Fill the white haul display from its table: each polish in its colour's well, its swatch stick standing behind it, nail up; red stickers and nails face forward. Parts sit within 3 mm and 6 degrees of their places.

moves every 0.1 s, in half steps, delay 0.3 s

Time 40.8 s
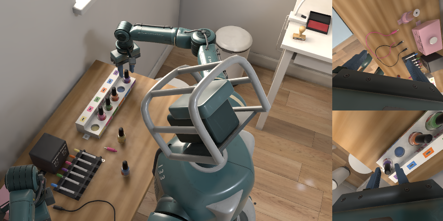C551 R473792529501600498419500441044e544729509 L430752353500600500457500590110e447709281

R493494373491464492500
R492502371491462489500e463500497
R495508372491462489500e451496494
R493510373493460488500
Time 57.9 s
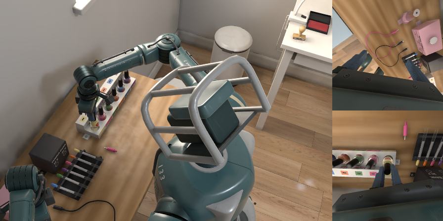C551 R446788468501600502486503401018e513728500 L430752353500600500457500590110e447708281

R501522502
R503520500
R500512500
hold
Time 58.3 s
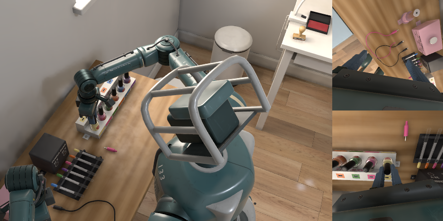C551 R446793468502600502486502401018e512730499 L430752353500600500457500590110e447708281

hold
R500500500
hold
hold
hold
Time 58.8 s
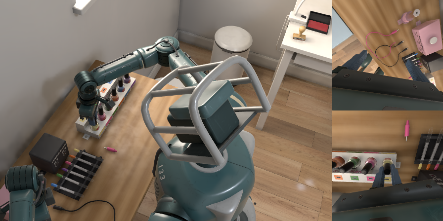C551 R446794468502600502486502401018e512731499 L430752353500600500457500590110e447708281

R500500500500500500512
hold
hold
hold
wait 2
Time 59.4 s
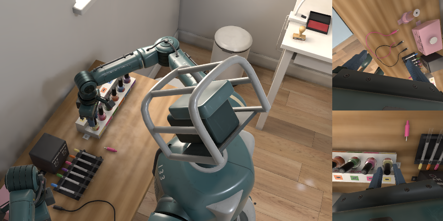C551 R446794468502600502486502401030e512731499 L430752353500600500457500590110e447708281

R500484500500500500516
R500468497498504501500
R496452480500520503500
R492450462501540504500
R490464456502558506500
R491484461502568506500
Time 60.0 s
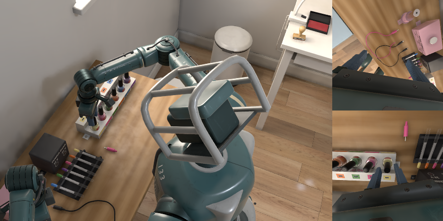C551 R446791467502600501485501401039e513730499 L430752353500600500457500590110e447708281

R492498465502570506500e478496487
R492502465504570507471e477496485
R492502465505572506500e476500484
R493502467505572503500e469498479
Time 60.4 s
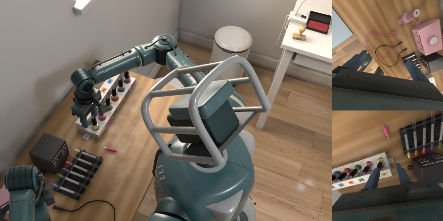C551 R445783459499600503449502414046e509728497 L430752353500600500457500590110e447708281

R493504467505572503500e471500477
R493504467508572504500
R493506467507572502500
R493510467507572502500
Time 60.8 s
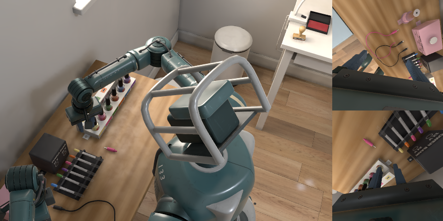C551 R443784452497600508412501452026e503727494 L430752353500600500457500590110e447709281

R492506468508572501500
R493506467507572499500
R493508467506572498500e466504463
R493510467507572496500e468504462
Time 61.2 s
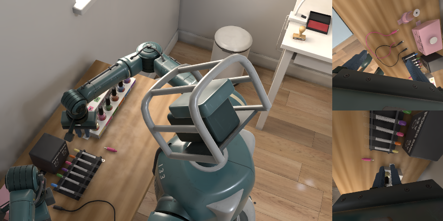C551 R441785445501599514400501504017e496729487 L430752353500600500457500590110e447708281

R493508470507572496500e471508462
R493508467505572496500e476512465
R493510467503572495500e480514467
R492510468505572493500e479512465
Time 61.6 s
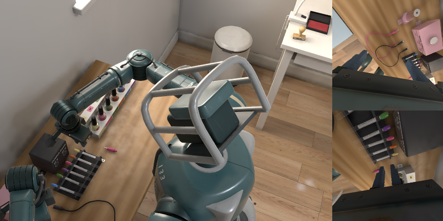C551 R440787438511598517416501554017e489730479 L430752353500600500457500590110e447708281

R493510470505570493500e483512470
R494510468502570493500e488514476
R494510468501572494500
R493514467501570494500
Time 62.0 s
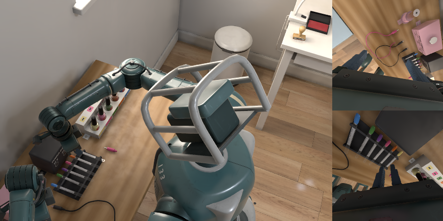C551 R438789431523597511456500590017e484733471 L430752353500600500457500590110e447708281

R492516468499560493500
R492516468499550493500
R493520470499538496500
R495524473499524498500
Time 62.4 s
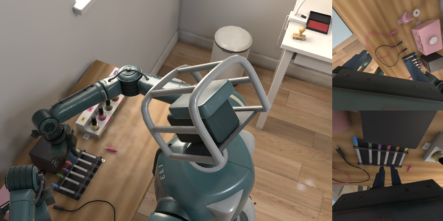C551 R437791424530595498507500600017e482736467 L430751353500600500457500590110e447708281

R497522481500510500500
R498518491
R499512498
hold
